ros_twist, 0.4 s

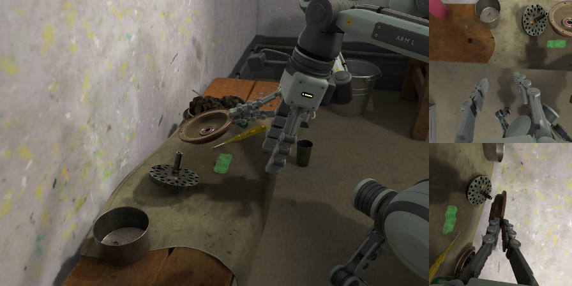R 481 -393 177, 84 -47 -28, 22 -17 96, 6. L 558 -150 236, 23 -15 -96, -51 -86 1, 58. Camera 916 304 614, -40 -75 -53, -88 48 -2

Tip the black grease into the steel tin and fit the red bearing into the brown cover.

right_twist: {linear: {x: 0.037, y: -0.178, z: -0.104}, angular: {x: 0.04, y: 0.16, z: -0.41}}
right_gripper: {position: 0.000}
left_twist: {linear: {x: 0.000, y: 0.000, z: 0.000}, angular: {x: 0.00, y: 0.00, z: 0.00}}
left_gripper: {position: 0.058}
